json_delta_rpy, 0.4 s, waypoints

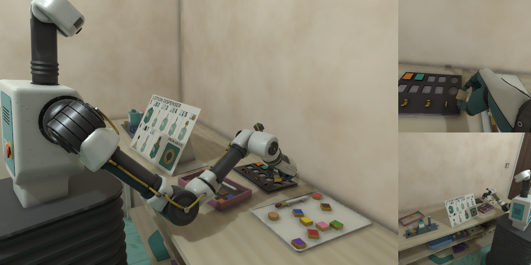R 671 -317 70, 26 41 -87, 85 -53 0, 13, tips 15 27 124, 15 64 125, 6 45 63, -10 43 56, -22 42 51. Base. Camera -171 -849 534, 63 72 -30, 75 -66 1

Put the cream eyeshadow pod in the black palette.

{"arm": {"position": {"x": -2.1, "y": -3.8, "z": 0.8}, "rotation": {"roll": 0.1, "pitch": -0.1, "yaw": -0.1}, "grip": 0.00, "thumb": {"thumb_x": 1.1, "thumb_y": 14.3, "thumb_z": -3.5}, "index": {"index_x": 2.0, "index_y": -13.2, "index_z": -3.8}, "middle": {"middle_x": 0.0, "middle_y": 0.0, "middle_z": -0.1}, "ring": {"ring_x": -0.1, "ring_y": 0.2, "ring_z": -0.1}, "little": {"little_x": 0.4, "little_y": 0.0, "little_z": -0.1}}, "base": {"forward": 4.2, "left": 15.7, "turn_left": 3.2}}
